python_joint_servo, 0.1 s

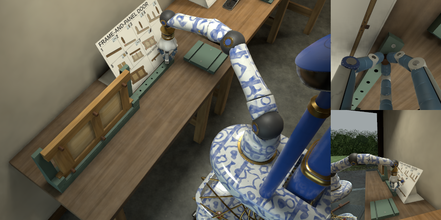R joints 34 61 45 55 139 -76 0, 669 -189 46, 0 0 -100, -100 -6 0, 7, tips 0 -13 145, 9 5 146, -11 6 146. Torso joints 429. Base. Camera -23 717 1242, 35 -45 -82, -79 -62 0
arm.servo_j([0.591, 1.060, 0.788, 0.959, 2.423, -1.330, -0.007])
arm.gripper.move(0.007)
arm.move_thumb(0.000, -0.013, 0.145)
arm.move_index(0.009, 0.005, 0.146)
arm.move_middle(-0.011, 0.006, 0.146)
torso.move(0.429)
base.move(0.000, 0.000, 0.000)

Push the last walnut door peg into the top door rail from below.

arm.servo_j([0.588, 1.041, 0.797, 0.933, 2.431, -1.365, -0.016])
arm.gripper.move(0.012)
arm.move_thumb(0.000, 0.006, 0.134)
arm.move_index(-0.016, -0.010, 0.127)
arm.move_middle(0.015, -0.008, 0.127)
